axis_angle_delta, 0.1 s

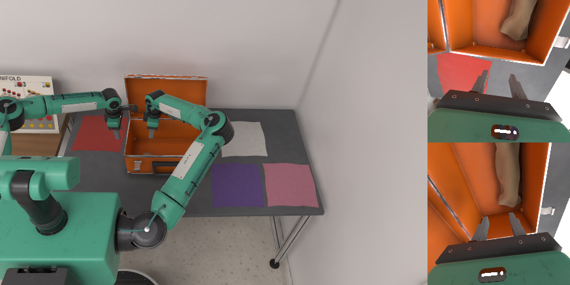R 661 -186 199, 1 16 -99, -100 0 -1, 47. L 658 -33 191, -1 0 -100, -100 1 1, 49. Base. Camera -331 -364 1329, 64 -8 -77, -3 -100 8

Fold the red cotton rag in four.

right position: 1.0 4.7 0.0; rotation: -1.00 -0.08 -0.01 2.2; gripper: 4.5
left position: 1.0 5.4 0.0; rotation: 0.67 0.72 0.15 0.1; gripper: 4.7
base: 0.0 0.0 0.0
